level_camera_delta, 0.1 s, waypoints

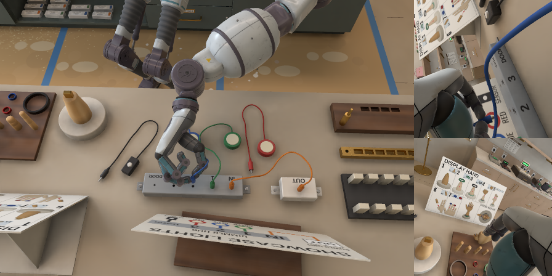R -458 498 627, 0 100 0, -42 0 -91, 119, tips 21 -14 152, 30 130 154, 6 130 155. L -33 733 282, 51 36 -78, 84 0 55, 0, tips 24 -43 133, 27 -68 136, 9 -56 78. Camera 820, 0 88 48, 100 0 0

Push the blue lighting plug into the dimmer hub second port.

R500500500 L501502500500500500501t501491496i502509495m500500499
